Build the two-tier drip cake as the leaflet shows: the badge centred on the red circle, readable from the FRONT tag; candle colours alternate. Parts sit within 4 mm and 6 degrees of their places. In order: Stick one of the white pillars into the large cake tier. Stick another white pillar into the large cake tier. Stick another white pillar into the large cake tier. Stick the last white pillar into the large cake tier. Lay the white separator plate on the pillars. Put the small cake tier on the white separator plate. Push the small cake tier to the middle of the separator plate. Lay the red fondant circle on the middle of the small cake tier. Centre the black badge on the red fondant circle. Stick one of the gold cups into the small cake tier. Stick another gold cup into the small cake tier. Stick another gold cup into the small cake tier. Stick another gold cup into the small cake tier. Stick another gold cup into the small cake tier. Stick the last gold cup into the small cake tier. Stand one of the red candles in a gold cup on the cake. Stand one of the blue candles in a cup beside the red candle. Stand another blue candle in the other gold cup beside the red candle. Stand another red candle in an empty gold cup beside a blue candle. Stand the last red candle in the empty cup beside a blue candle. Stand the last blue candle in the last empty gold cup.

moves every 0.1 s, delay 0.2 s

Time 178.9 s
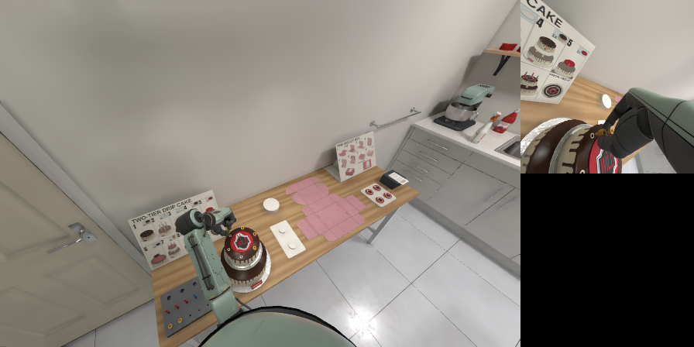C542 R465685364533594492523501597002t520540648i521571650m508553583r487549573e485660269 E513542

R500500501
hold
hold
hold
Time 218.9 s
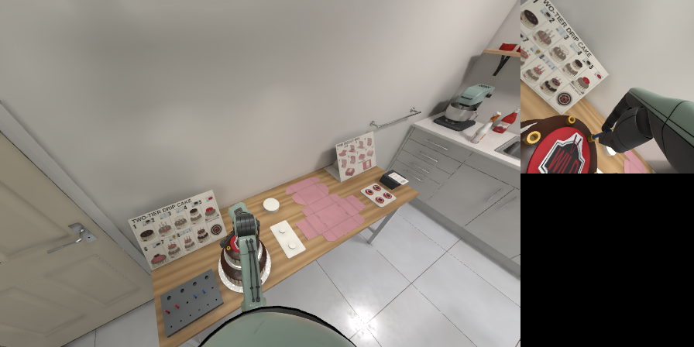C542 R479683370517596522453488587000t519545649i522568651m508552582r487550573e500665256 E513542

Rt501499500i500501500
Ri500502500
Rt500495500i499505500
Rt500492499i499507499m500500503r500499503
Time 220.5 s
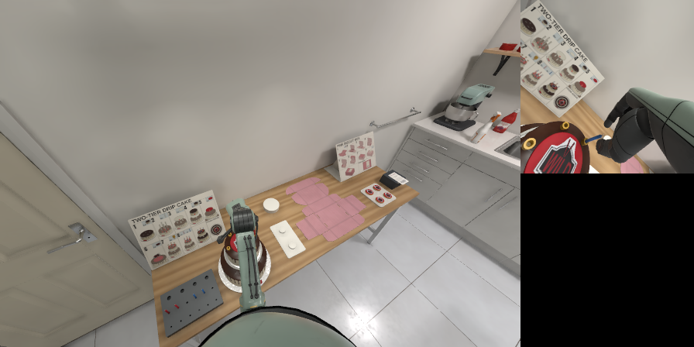C542 R476672367518596520454490588014t519533648i521580650m508552589r487548579e498664259 E513542

R467526464496507498500
R468533465496506498500
R469535466497505499500
R470536467498504500500
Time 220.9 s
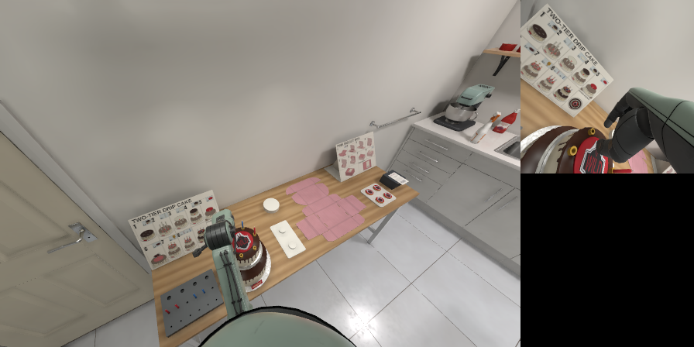C542 R462680352522597513464495593014t519533648i521580650m508552589r487548579e498665249 E513542

R471538467498504500500
R471539468498504500500
R472539468498504500500
R473540469498504500500
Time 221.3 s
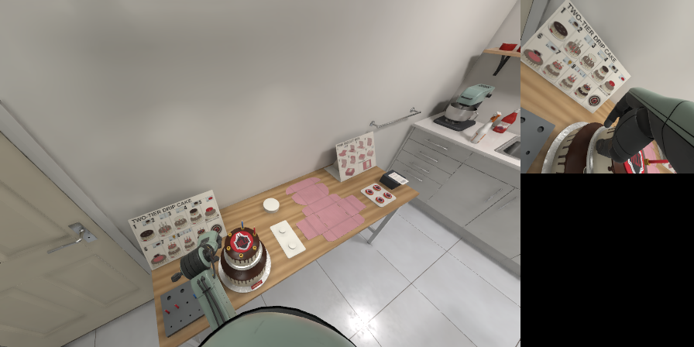C542 R449697337524597509470498595014t519533648i521580650m508552589r487548580e502666241 E513542

R474541470499503500500
R476543472499503500500
R480542477
R486538485500501501500
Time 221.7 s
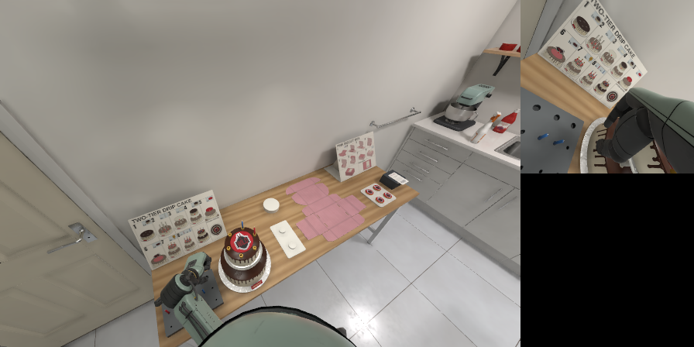C542 R437716323526596507476500597014t519533648i521580650m508552589r487548580e503666240 E513542

R493531492
R498521497
R500511499
hold
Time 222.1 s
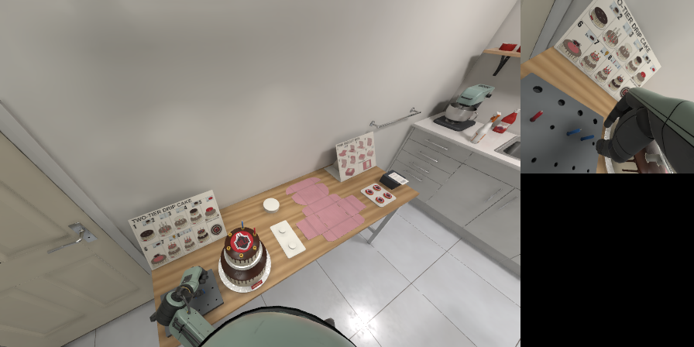C542 R434729319525596507477500597014t519533648i521580650m508552589r487548580e502666240 E513542

hold
R500500500
hold
R500502500t500503500i500497500
R500506500t500505500i500495500
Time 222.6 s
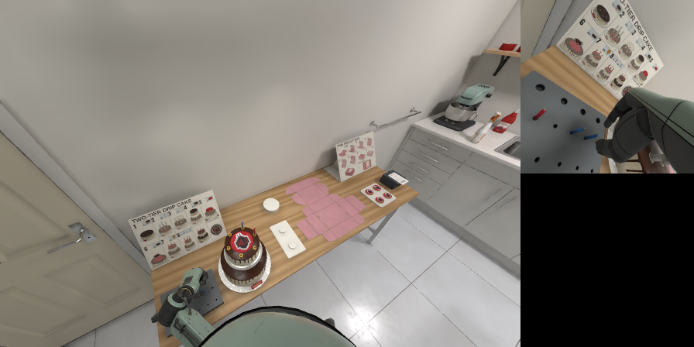C542 R434730319525597506476500597014t519533648i521580650m508552589r487548580e503666240 E513542

R500513500
R500519500t500504500i500495500
R500520500t500504500i501495500
R500515500500500500500i501495500
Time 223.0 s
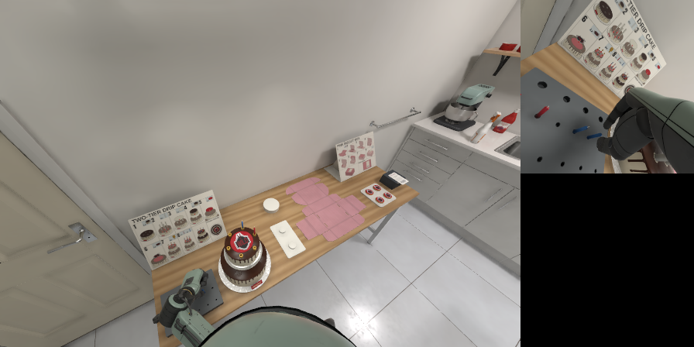C542 R434736319525597506476500597007t520538648i521575650m508552589r487548580e502666240 E513542

R500508500t500504500i501495500
Rt500504500i500495500
R500500500t500504500i500495500
Rt500504500i501495500
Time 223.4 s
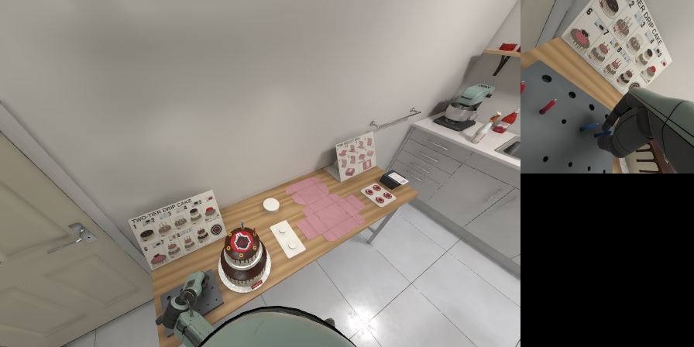C542 R434740319525597506476500597000t520542649i522569650m508552589r487548580e501666241 E513542

Rt500502500
Rt500503499i500496499m499500499r500500499
Rt500504498i500496498m500500497r500500497
Rt501506498i501494498m500500496r500500496
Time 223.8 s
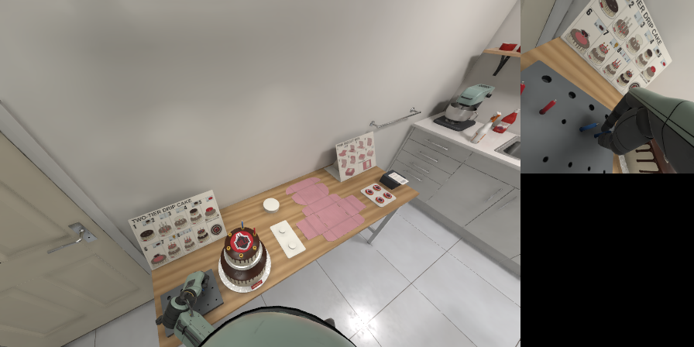C542 R433740319525597506476500597000t520543649i522566651m508552589r487548579e501666241 E513542

R500498500m500500496
R500495500m500500496r500500497
R500488500m500500497r500501497
R500481500
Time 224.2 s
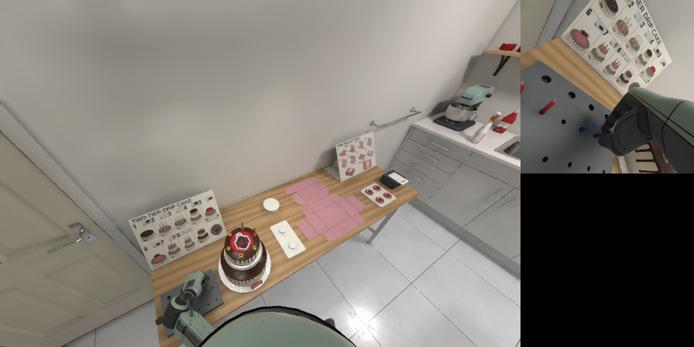C542 R434739319525597506477500597000t520544648i522566650m508552584r487548575e501666241 E513542

R502470501m500501498r500501498
R506458503499499500500
R512451506498497500500
R519449509497495501500
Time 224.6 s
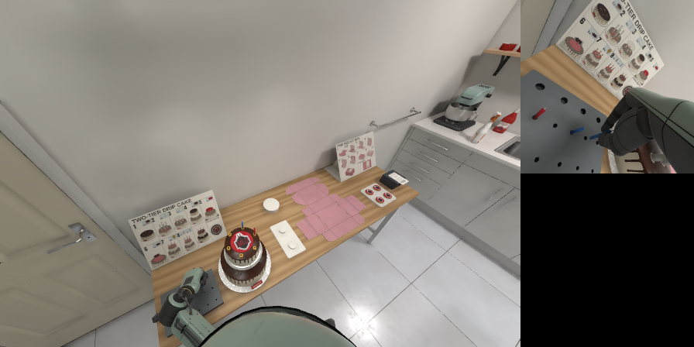C542 R435726319524597506476500597000t520544648i522566651m508553582r487550572e504666239 E513542

R524449512496494501500
R529452514496493501500
R532455516497491502500
R535457517497490502500
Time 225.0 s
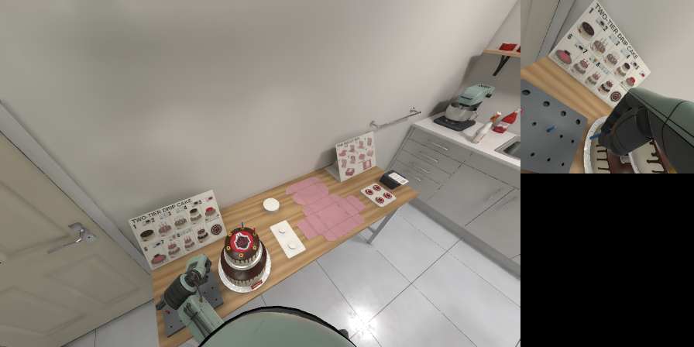C542 R444704324522598503467504594000t520544648i522566651m508553581r487550572e506666237 E513542

R536460517498490502500
R535464517499491502500
R535468518500491501500
R536473518501490500500
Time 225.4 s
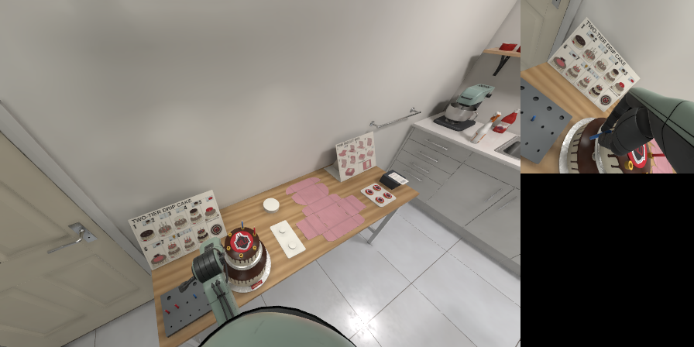C542 R460686331517599503453505588000t520544648i522566651m508553581r487550572e504666237 E513542

R537477519502489500500
R540486520503489499500
R543494522504490497500
R541500521504490497500
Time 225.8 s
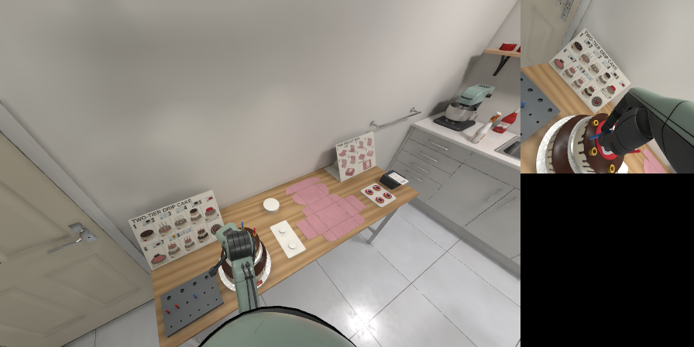C542 R477676340515598509438502579000t520544648i522566651m508553581r487550572e502666243 E513542

R537504519504491497500
R528506514504494497500
R517504509503497497500
R508502504502498498500
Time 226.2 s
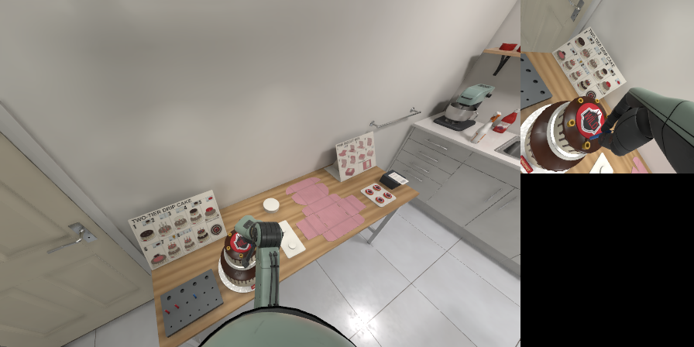C542 R493677348517597517429500570000t520544648i522566651m508553581r487550572e503666248 E513542

R502501501
hold
hold
R499501497501501502500
R498502493502500504500
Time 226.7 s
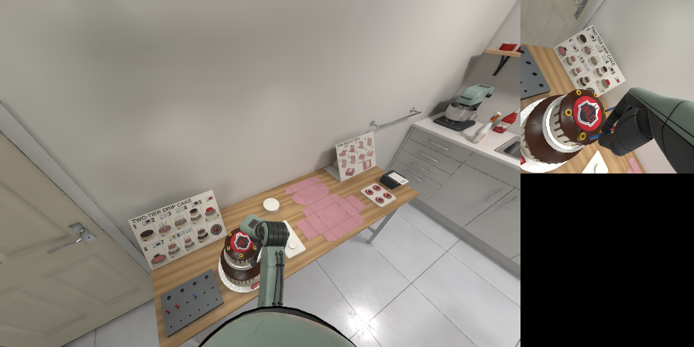C542 R495678350518597519427500569000t520544648i522566651m508553581r487550572e504666248 E513542

R498503491502500504500
R498504492502500504500
R499505496
R500506499
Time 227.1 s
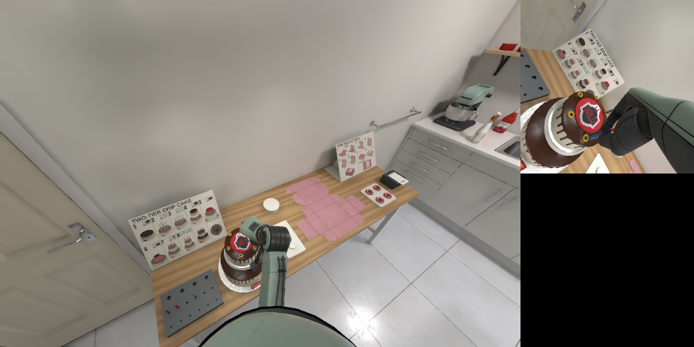C542 R494679347513597521428494569000t520544648i522566651m508553581r487550572e503666242 E513542

R500508501
R500509500
hold
R500501499
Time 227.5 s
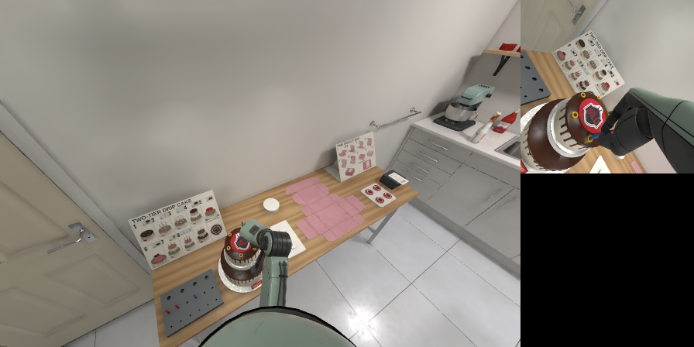C542 R494682346512597522428493569000t520544648i522566651m508553581r487550572e503666240 E513542

hold
Rt502505499
Rt501504499i500496499
Rt500501500i500499500
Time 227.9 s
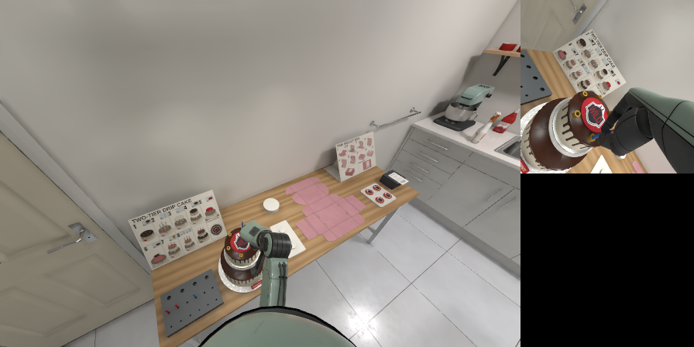C542 R494683346512597522428493569000t520544648i522566651m508553581r487550572e503666240 E513542

R500500500t499500500i500501500
Rt500499500
Rt500499500i500501500
Rt500499500
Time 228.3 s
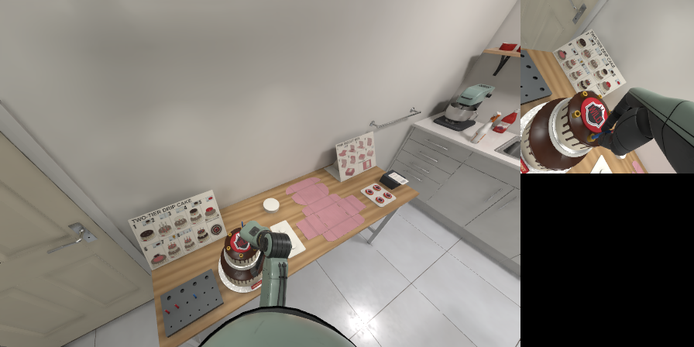C542 R494683346512597522428493569000t520543649i522567651m508553581r487550572e503666240 E513542

Rt500497500i500503500
Rt500493500i499508500m500500502r500499502
Rt500490500i498511499m500499505r500499505
Rt500491500i498510499m500499506r500499506
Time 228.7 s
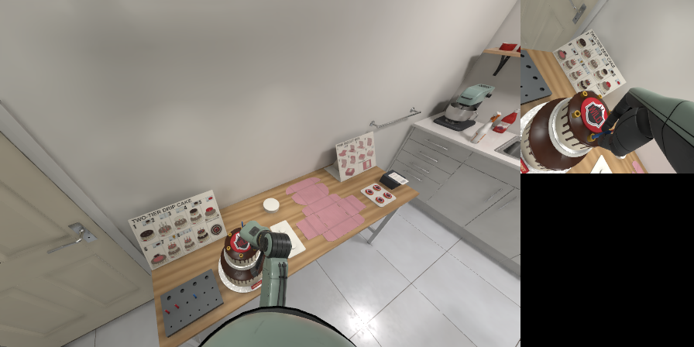C542 R494683346512597522428493569001t519541649i522569651m508553581r487550572e503666240 E513542

Rt500496500
Rm500500503r500500503
R500499500
R500496500m500500502
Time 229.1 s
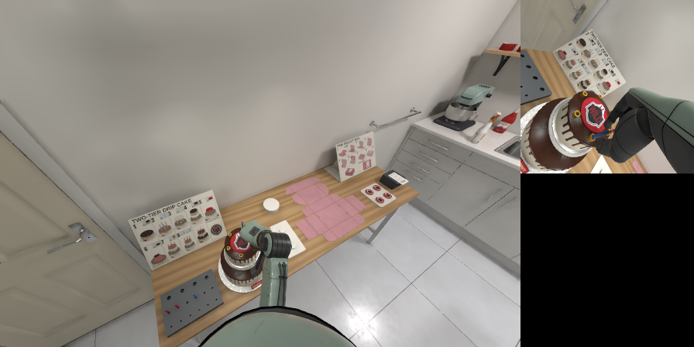C542 R494683346512597522428493569014t519532649i520579650m508552588r487548578e503666240 E513542

R500492500
R500485500
R497478499
R484475494
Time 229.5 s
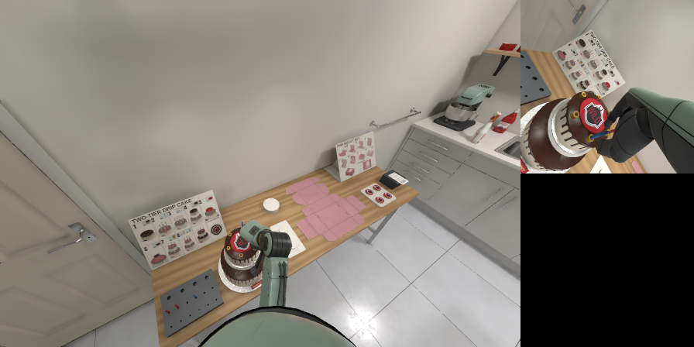C542 R494680346512597522428493569014t519533649i520580650m508552590r487549579e503666241 E513542

R468478488499501500500
R457494483498500500500
R452512481497499500500
R451523480497499500500
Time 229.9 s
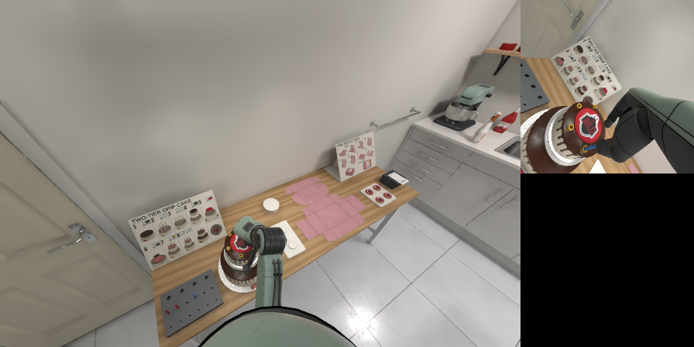C542 R484671343512597522428494569014t519533649i520580650m508552590r487549579e502666242 E513542

R451527479497498500500
R451530478497496500500
R451532478498496500500
R451532477498495500500
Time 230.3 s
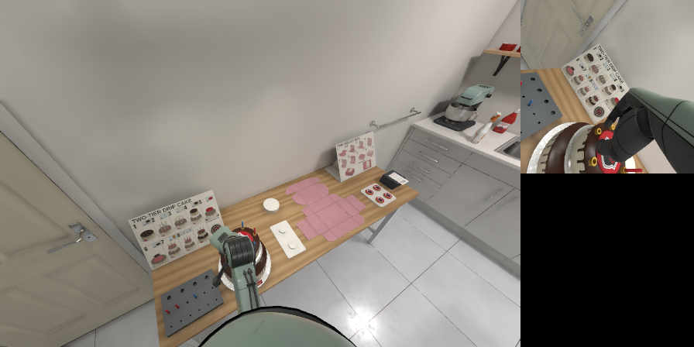C542 R462681333513598517427498568014t519533649i520580650m508552590r487549579e505666235 E513542

R452533476498495500500
R453533476499495501500
R453534475500494500500
R454534475501494500500
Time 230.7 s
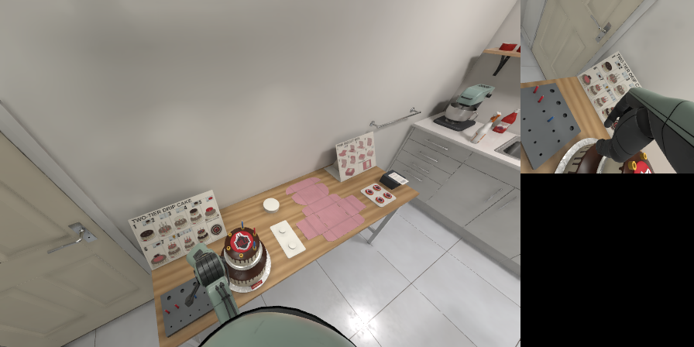C542 R441695323514598515422501563014t519533649i520580650m508552590r487549579e508666234 E513542

R455535474501495500500
R457537474502495500500
R458539475503495500500
R466539479502496500500
